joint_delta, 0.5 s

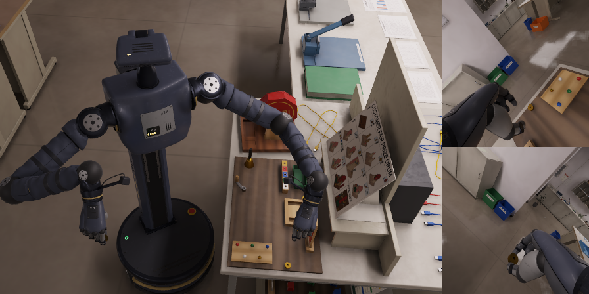R joints 43 68 -26 136 55 -105 68, 434 -317 350, 0 0 -100, 93 -36 0, 8, tips 15 32 124, 15 65 126, 7 45 63, -10 43 56, -22 42 51. L joints 50 49 -46 72 88 -64 -43, 612 326 169, -2 -2 -100, -65 76 0, 22, tips 15 -21 124, 15 -72 125, 7 -44 74, -10 -40 66, -22 -39 59. Torso joints 757. Base. Camera 1238 -340 1535, -61 33 -73, 46 89 2

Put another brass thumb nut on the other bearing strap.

R500500500501500499500492t501510497i502489497m500500501r500499500l501500501 L462409459444332653698501t500500500i500500500m500500500r500500500l501500500 B500500500
